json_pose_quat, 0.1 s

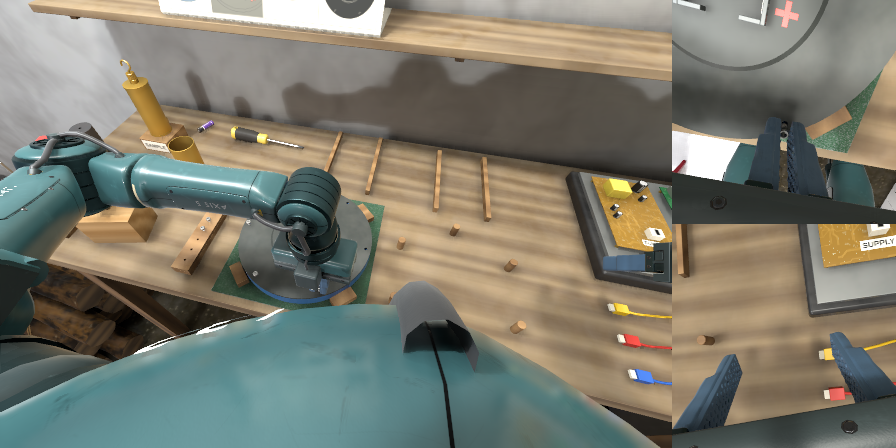R 412 -364 133, 49 4 -87, 9 -100 0, 76. L 308 99 55, 0 0 -100, -2 -100 0, 8. Base. Head 14 53. Camera 101 18 515, 58 15 -80, 24 -97 0
{"right": {"position": [0.412, -0.364, 0.133], "rotation": [0.011, -0.966, -0.043, -0.255], "gripper": 0.076}, "left": {"position": [0.308, 0.099, 0.055], "rotation": [0.001, 1.000, -0.008, 0.000], "gripper": 0.008}, "base": [0.000, 0.000, 0.000], "head": [0.244, 0.925]}

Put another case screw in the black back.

{"left": {"position": [0.308, 0.099, 0.050], "rotation": [0.002, 1.000, -0.007, -0.001], "gripper": 0.000}}
